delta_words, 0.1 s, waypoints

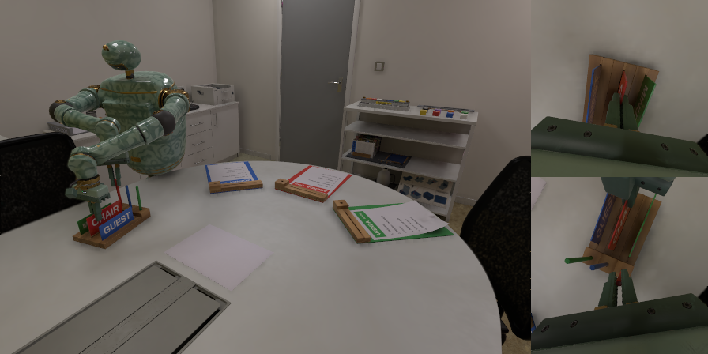R -580 493 1073, 9 96 -28, -97 1 -26, 9. L -588 552 919, 0 100 -2, -94 0 34, 2. Base. Camera 632, 0 40 92, 100 0 0

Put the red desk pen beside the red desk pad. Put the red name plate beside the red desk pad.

R left 5 up 107 near 2 tipaway 0 close 9 L up 126 near 4 ccw 13 close 2 B500500500
